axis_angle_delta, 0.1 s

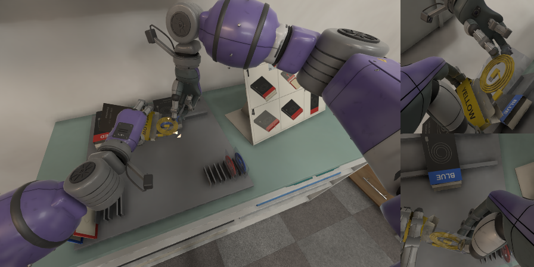R 503 -70 175, -52 50 -69, 48 -50 -72, 4, tips 15 37 124, 25 54 125, 7 56 125, -10 43 55. L 526 23 147, 68 -15 -71, -62 40 -68, 82, tips 15 0 125, 23 -97 126, 6 -97 125, -10 -43 55. Base. Head -19 49. Camera 167 -25 488, 62 -21 -76, -32 -95 0

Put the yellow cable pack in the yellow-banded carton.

right position: -0.2 0.2 -0.4; rotation: 0.68 -0.44 -0.59 5.1; gripper: 0.0; thumb: 0.3 1.8 -0.7; index: -0.3 -0.9 -0.4; middle: -0.1 -0.8 -0.3; ring: 0.0 0.0 0.0
left position: 0.0 0.0 0.0; gripper: 6.7; thumb: 0.0 -1.7 0.0; index: 0.0 0.6 0.1; middle: 0.0 0.9 0.0; ring: 0.0 0.0 0.0
base: 0.0 0.0 0.0
